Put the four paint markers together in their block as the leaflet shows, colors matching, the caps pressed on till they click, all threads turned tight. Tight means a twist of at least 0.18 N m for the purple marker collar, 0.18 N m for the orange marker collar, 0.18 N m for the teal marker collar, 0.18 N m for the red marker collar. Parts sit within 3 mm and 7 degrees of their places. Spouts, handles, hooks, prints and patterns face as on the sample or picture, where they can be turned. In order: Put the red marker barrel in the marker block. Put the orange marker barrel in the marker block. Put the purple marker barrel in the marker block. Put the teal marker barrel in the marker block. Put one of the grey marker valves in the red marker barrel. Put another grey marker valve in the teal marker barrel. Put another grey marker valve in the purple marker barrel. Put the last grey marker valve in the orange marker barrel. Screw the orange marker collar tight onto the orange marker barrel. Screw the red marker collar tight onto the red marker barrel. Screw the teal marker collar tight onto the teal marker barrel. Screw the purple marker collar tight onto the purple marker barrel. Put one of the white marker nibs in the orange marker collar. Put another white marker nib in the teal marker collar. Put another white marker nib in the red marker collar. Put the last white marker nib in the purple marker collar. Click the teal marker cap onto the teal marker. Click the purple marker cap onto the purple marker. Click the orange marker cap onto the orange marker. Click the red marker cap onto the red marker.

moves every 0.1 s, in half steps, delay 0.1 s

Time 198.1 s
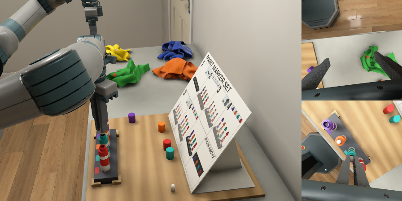C530 R455649462500600500578500437010e455564378 L435627584500600500484500599128e372590632

R499502498
R499506498
R499510498
R499514498
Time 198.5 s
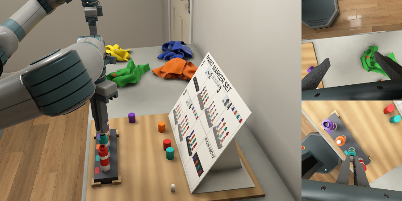C530 R455650462500600500578500437010e455564378 L435627584500600500484500599128e372590632

R499516498
R498518497
R498520497
R498520497
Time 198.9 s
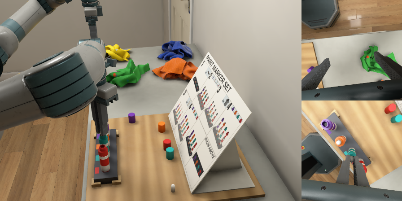C530 R455652462500600500578500437010e456566379 L434627584500600500484500599128e372590632

hold
hold
hold
R500504497
R500502497500500500517
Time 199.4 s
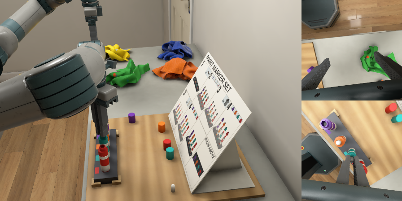C530 R455653462500600500578500437010e457566379 L434627584500600500484500599128e372590632

hold
R498500497
hold
R496492498500498500500
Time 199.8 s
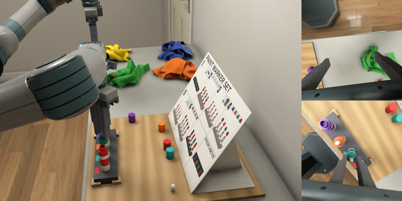C530 R455654462500600500578500437027e457567379 L435627584500600500484500599128e372590632

R499476498500486500500
R504458495500472500500
R521440485500460500500
R539436472500454500500e483494467
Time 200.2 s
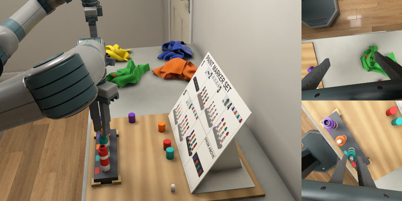C530 R455650462500600500583500444027e456566378 L435627585500600500484500599128e372590632

R566458454500454500500e487512455
R588488440500454500500
R600522434500454500500
R603544431500452500500
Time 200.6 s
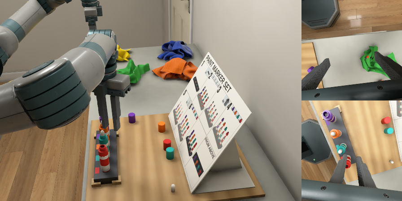C530 R467645454500600500595500469027e454569370 L434627584500600500484500599128e372590632

R602556430499452498500
R601560431499452498500
R599560432499452498500e506558471
R599562432499452498500e505554476
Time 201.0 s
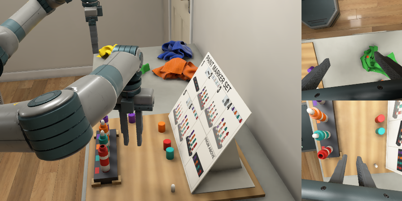C530 R482652445499600500600501491027e455577365 L435627584500600500484500599128e372590632

R599564432499452498500e506552481
R597564433500454497500e508552487
R589560439500454497500
R580556446500454497500
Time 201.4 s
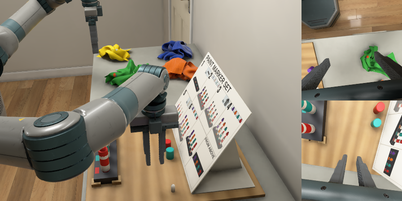C530 R497662435499600500599501517027e456585361 L435627584500600500484500599128e371590633

R562550459499452498500
R543540471499454498500
R524526482499466498500
hold
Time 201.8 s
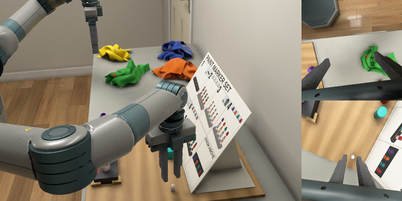C530 R507671428500600500590500543027e457593360 L435627584500600500484500599128e371590633

hold
hold
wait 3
R497512500
R497524500
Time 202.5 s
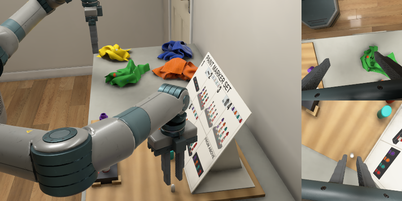C530 R508671428500600500589500546027e457593360 L435627584500600500484500599128e371590633

R497538500
R499540498
R499534498
R499522498
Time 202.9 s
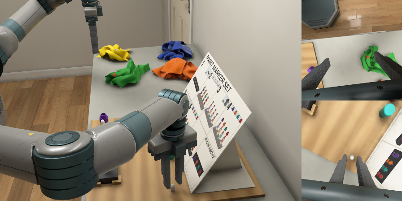C530 R508677428500600500589500546027e458596360 L435627584500600500484500599128e371590633

hold
hold
hold
R499498498500500500473
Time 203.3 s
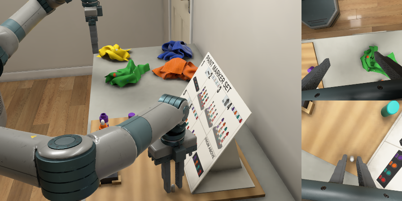C530 R508679428500600500589500546027e458597360 L435627584500600500484500599128e371590633

hold
hold
hold
R497496500
R494480502
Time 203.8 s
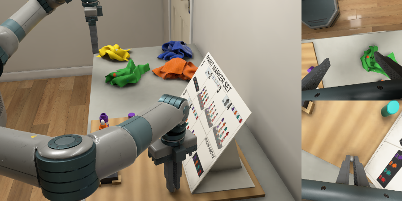C530 R508679428500600499589500546010e458597360 L435627584500600500484500599128e371590633

R484462505
R462444513
R438436521e487462489
R414430528e485456489
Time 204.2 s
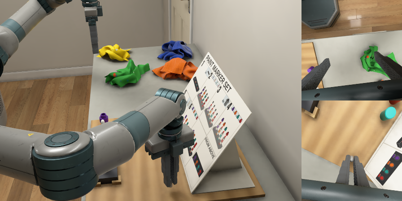C530 R504672429500600500589500546010e457593359 L435627584500600500484500599128e371590633

R399430535501500502500e485452493
R391430538
R387432539
R385432540
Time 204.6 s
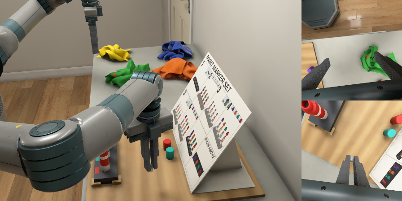C530 R488662435501600500589499546010e454586357 L434627584500600500484500599128e371590633

R385434540
R384436541
R385440540e494450519
R390448539
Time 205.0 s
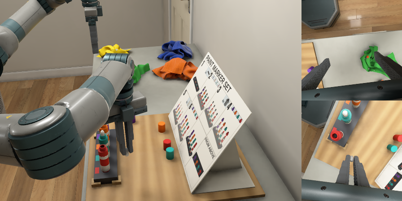C530 R473653441501600500589499546010e452581358 L435627584500600500484500599128e372590632

R400458533
R426482525
R452504516
R475512506
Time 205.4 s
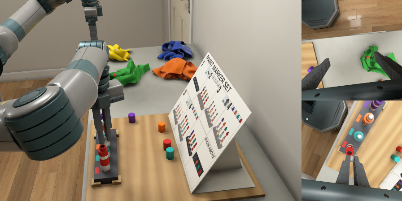C530 R458647446500600500589500546010e452574361 L434627584500600500484500599128e372590632

hold
hold
hold
hold
hold
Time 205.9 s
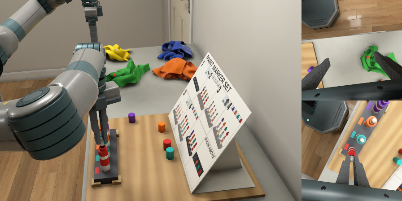C530 R456649447500600500589500546010e453574362 L435627584500600500484500599128e372590632

R499502498
R500506497
R500510497
R499514498
R499518498
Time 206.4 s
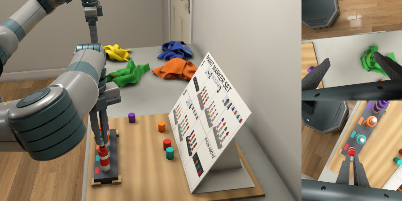C530 R456650447500600500589500546010e453575362 L435627584500600500484500599128e372590633

R499520498
R498520497
R498518497
R498514497
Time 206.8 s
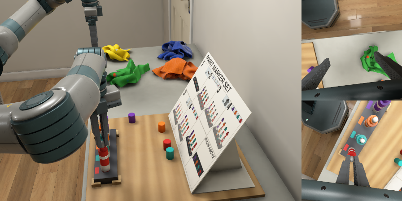C530 R457652447500600500589500546010e453576362 L434627584500600500484500599128e372590633

hold
hold
R498506497 L499498498500454500500
R498502497500500500517 L499498498500408500500
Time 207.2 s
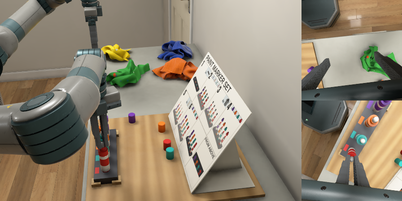C530 R456653447500600500589500546010e454577362 L434627584500600500484500599128e372590632

L499498498500368500500e496488498
R499500498 L498496497500354500500
L498496497500348500500
L498496497500348500500
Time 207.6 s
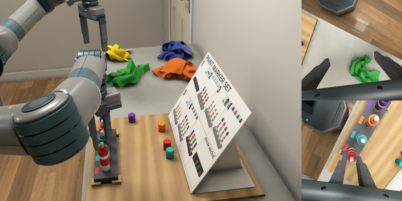C530 R456653447500600500589500546027e454577362 L435627584500600500420500560128e371588632

R499490498 L499498498500346500500e496486498
R499482498 L500498497500352500500
R499470498 L514504492494380505500
R498462497e490476500 L532508486485412506500
